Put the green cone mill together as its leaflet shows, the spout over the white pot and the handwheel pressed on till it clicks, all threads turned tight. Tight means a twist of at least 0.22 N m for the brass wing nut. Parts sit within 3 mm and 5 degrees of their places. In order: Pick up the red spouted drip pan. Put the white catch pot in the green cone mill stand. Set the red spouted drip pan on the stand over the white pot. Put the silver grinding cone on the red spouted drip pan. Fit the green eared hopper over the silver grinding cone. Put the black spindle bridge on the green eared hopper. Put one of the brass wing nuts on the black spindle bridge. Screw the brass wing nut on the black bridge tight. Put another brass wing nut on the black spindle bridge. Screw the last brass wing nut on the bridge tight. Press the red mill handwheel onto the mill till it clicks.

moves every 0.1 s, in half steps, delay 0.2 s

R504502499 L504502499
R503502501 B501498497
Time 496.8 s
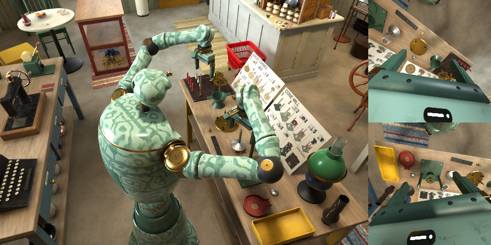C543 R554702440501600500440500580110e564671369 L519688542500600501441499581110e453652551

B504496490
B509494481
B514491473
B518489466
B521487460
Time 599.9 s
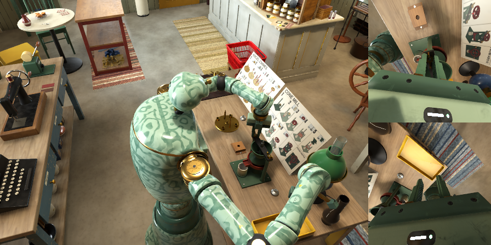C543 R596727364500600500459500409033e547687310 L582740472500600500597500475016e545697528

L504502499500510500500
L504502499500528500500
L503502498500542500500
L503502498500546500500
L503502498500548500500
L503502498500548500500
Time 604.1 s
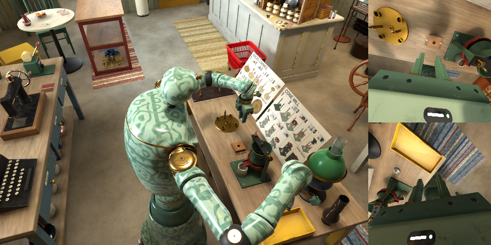C543 R581727369500600500454500411033e529687318 L569740503499600500525500403028e529707554

B479548470
B479548471
B479548472
B480546474
B482541475
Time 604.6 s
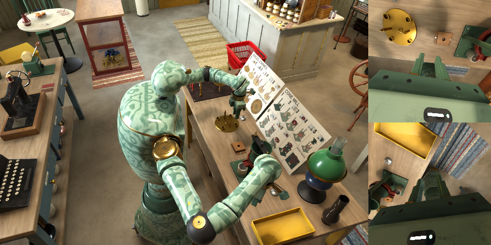C543 R559728378500600501445500416033e502687335 L561740513499600500515500401028e523707572

B485536478
B487531481
B489524486
B492517490
B495510494
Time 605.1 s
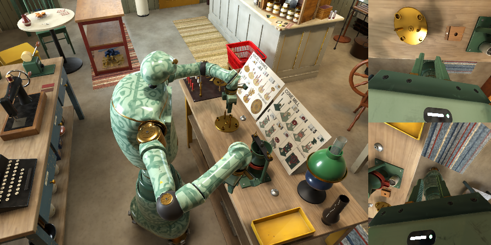C543 R539727391500600500438500422033e478687353 L553740525499600500506500400028e521707587

hold
B498502499
B497505497
B494508495
B492510493
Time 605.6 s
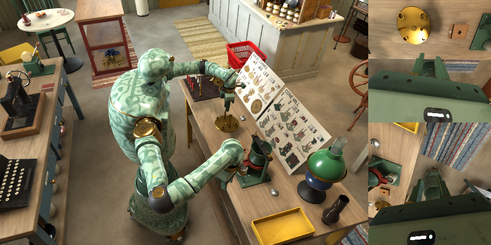C543 R535727393500600501436500423033e474687356 L552741527499600500504500400028e521707589

B490513491
B488516489
B485519487
B483522485
B481525484
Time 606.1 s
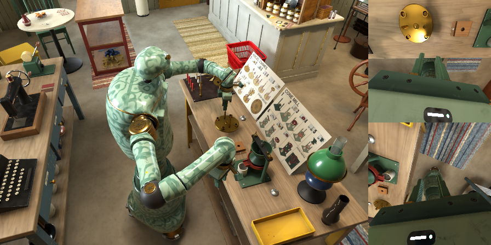C543 R528727396500600501434500425033e466687360 L548741530499600500501500400028e519707593

B480527482
B478529481
B476532479
B474534477
B473536476
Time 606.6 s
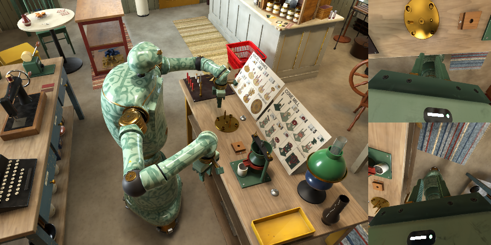C543 R513727405500600500430500429033e448687372 L541741537499600500495500400028e516707601

B472538475
B471540474
B469542473
B468543472
B467545471
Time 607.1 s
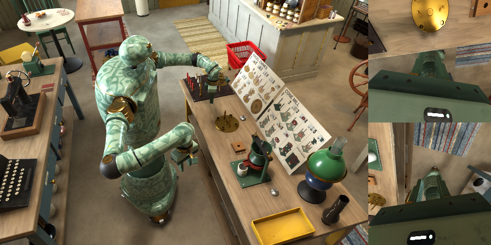C543 R491727418500600501424500435033e424687392 L531741547499600500486500401028e511707613

B466546470
B465547469
B465547468
B465548468
B464549468
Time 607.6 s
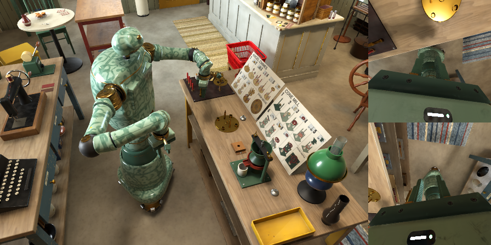C543 R463727440500600500417500445033e391687424 L518740563499600500475500403028e507707632

B464550468
B464549468
B464549468
B464549468
B464549468
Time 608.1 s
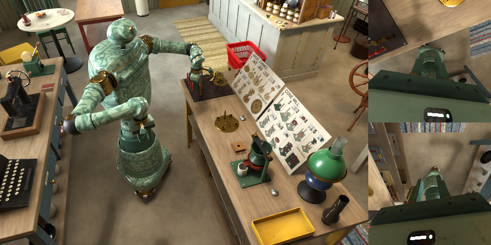C543 R439727464500600500411500455033e366687457 L508740579499600500463500407028e505707650

B465548468
B465547469
B466546470
B467546470
B467544471
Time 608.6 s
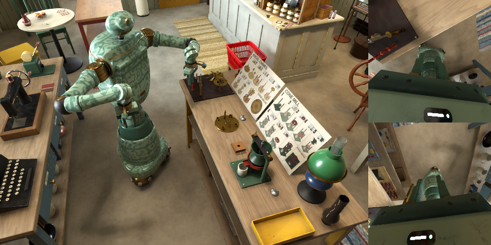C543 R420727487500600500406500465033e348687484 L501740595499600500454500411028e505707664

B468543472
B470541473
B471539474
B472537476
B474536477
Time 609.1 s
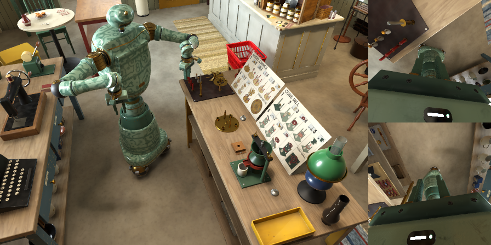C543 R402727515500600500403500476033e329687523 L495740613499600500444500417028e507707682

B475533478
B477531479
B479529481
B480526483
B482523485
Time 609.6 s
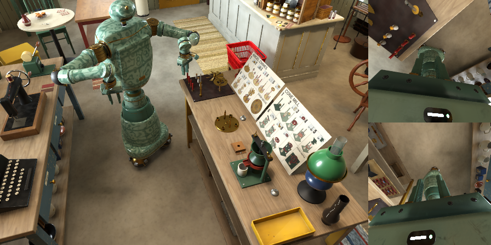C543 R391727536500600500401500484033e320687549 L492740626499600500437500422028e510707694

B484521486
B486518487
B488516489
B490513492
B493510494
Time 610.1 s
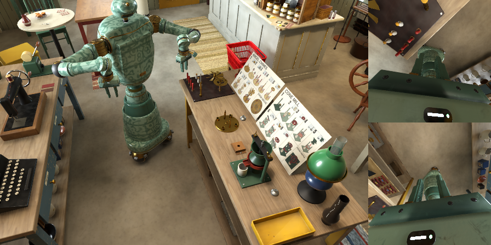C543 R386727549500600500401500488033e316687563 L490740634499600500434500425028e511707699

B495507496
B497504497
B499503498
B500509495
B501520489
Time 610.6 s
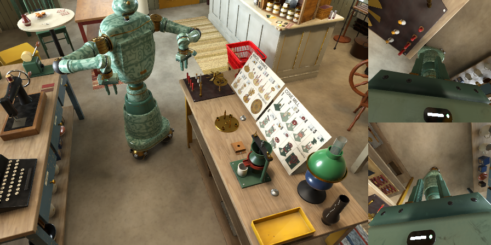C543 R384727554500600500400500491033e314687571 L490741637499600500432500427028e512707703

B501532482
B502543477
B502551473
B503556470
B503559468
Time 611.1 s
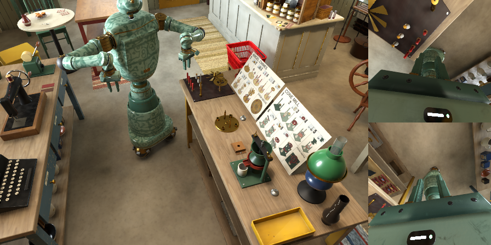C543 R386727563500600500400500495033e317687583 L497740641500600501429500430028e522707705

B503559468
B503555470
B503549474
B502540479
B501529484
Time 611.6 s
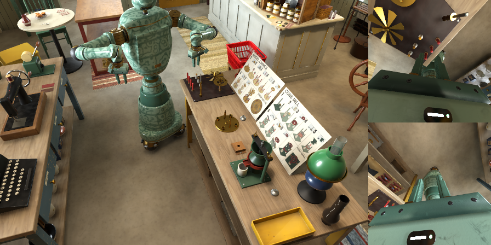C543 R395727583500600500400500507033e328687610 L513740648499600500421500438028e545707709

B500517491
hold
hold
hold
hold
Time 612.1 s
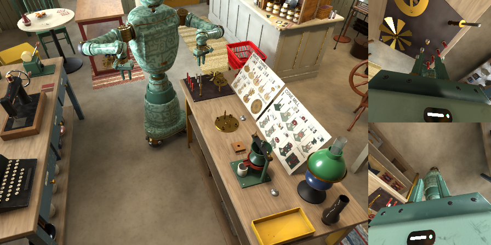C543 R400727592500600500401500511033e334687622 L521740651499600500418500442028e556707710

hold
L526494536497500499516
L550488570496500498500
L565486589495500496500
L567486588495500496500
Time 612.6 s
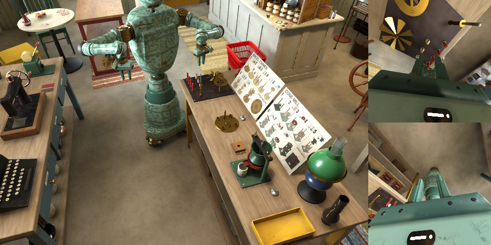C543 R399727591500600500401500511033e334687622 L524740655500600499418500442044e559707718

L565486584495500496500
L565486584498500497500e514496606
L569492584498500497500
L575500578495500496500
L582516563495500496500
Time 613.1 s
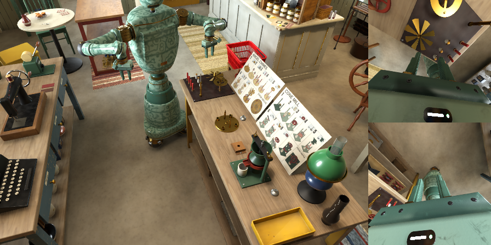C543 R399727591500600500401500511033e334687622 L539737675503600495418500442044e565705740

L588532547497500495500
L590548527496500493500
L588558510494500494500
L585564499495500496500
L585566495495500496500
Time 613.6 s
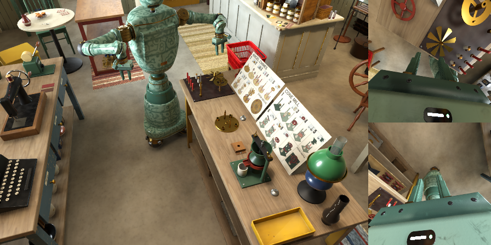C543 R399727591500600500401500511033e334687622 L561743689506599491418500442044e562706764

L584568490494500494500
L583568491494500494500
L583568491494500494500
L583568491494500494500
L583570491494500494500
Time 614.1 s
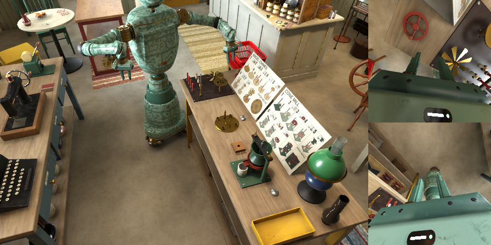C543 R399727591500600500401500511033e334687622 L583760687508599486418499443044e560714765

L577564493496500493500
L549540494
L517514496
hold
hold
